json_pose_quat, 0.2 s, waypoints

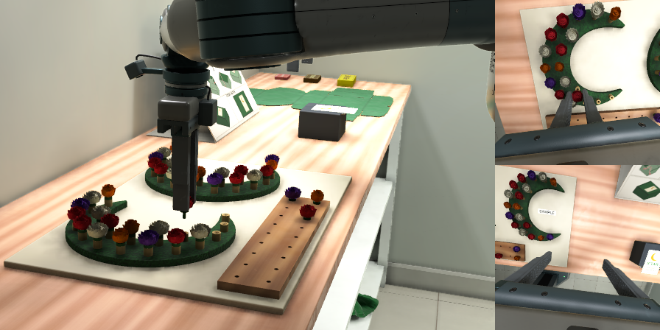R 516 -301 1103, 0 0 -100, 0 -100 0, 128. L 565 247 953, 0 0 -100, 9 -100 0, 25. Base. Camera 179 1230 1317, 27 -92 -28, -96 -29 4
{"right": {"position": [0.516, -0.301, 1.103], "rotation": [0.000, 1.000, 0.000, -0.001], "gripper": 0.128}, "left": {"position": [0.565, 0.247, 0.953], "rotation": [0.001, 0.999, 0.044, -0.001], "gripper": 0.025}, "base": [0.000, 0.000, 0.000]}

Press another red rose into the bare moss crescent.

{"right": {"position": [0.516, -0.300, 1.103]}, "left": {"position": [0.564, 0.247, 0.929], "rotation": [0.002, 0.999, 0.043, 0.000], "gripper": 0.000}}
